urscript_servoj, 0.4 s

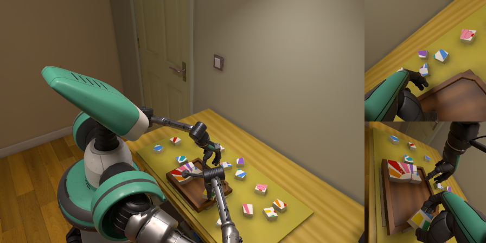R joints 70 58 -76 131 64 -58 18, 384 -63 99, 0 -1 -100, 58 82 -1, 38, tips 15 21 124, 24 73 125, 7 74 125, -10 41 60, -21 40 55. L joints 67 37 -68 112 46 -98 79, 467 81 94, -19 -5 -98, -95 -24 20, 56, tips 15 -11 124, 24 -82 125, 7 -82 125, -10 -40 66, -21 -39 60. Torso joints 283. Base. Camera -35 -703 947, 35 76 -55, 90 -43 -2
servoj([1.2239, 1.0137, -1.3217, 2.2811, 1.1241, -1.0185, 0.3226]) # right
rq_move(155) # right
set_thumb([0.015, 0.021, 0.124]) # right
set_index([0.024, 0.073, 0.125]) # right
set_middle([0.007, 0.074, 0.125]) # right
set_ring([-0.010, 0.041, 0.060]) # right
set_little([-0.021, 0.040, 0.055]) # right
servoj([1.1745, 0.6414, -1.1912, 1.9593, 0.7991, -1.7034, 1.3794]) # left
rq_move(107) # left
set_thumb([0.015, -0.011, 0.124]) # left
set_index([0.024, -0.082, 0.125]) # left
set_middle([0.007, -0.082, 0.125]) # left
set_ring([-0.010, -0.040, 0.066]) # left
set_little([-0.021, -0.039, 0.060]) # left
set_torso([0.283])
set_base([0.000, 0.000, 0.0000])

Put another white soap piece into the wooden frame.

servoj([1.1793, 0.5365, -1.4186, 2.3217, 0.5856, -1.5782, 1.2231]) # right
rq_move(193) # right
set_thumb([0.015, 0.025, 0.123]) # right
set_middle([0.006, 0.070, 0.124]) # right
set_little([-0.020, 0.040, 0.055]) # right
servoj([1.2720, 0.3676, -1.2693, 1.5752, 0.6380, -1.6713, 1.4605]) # left
rq_move(106) # left
set_thumb([0.015, -0.012, 0.124]) # left
set_middle([0.007, -0.083, 0.125]) # left
set_ring([-0.010, -0.041, 0.065]) # left
set_little([-0.021, -0.039, 0.059]) # left
set_base([0.000, 0.000, 0.0001])
